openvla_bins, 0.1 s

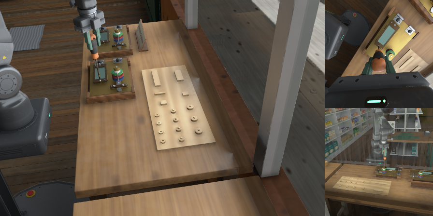R -265 -246 1342, 5 79 61, 63 -50 59, 31. Base. Camera 815, -4 -79 -61

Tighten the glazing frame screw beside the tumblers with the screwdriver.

128 130 130 128 124 125 0 128 128 128
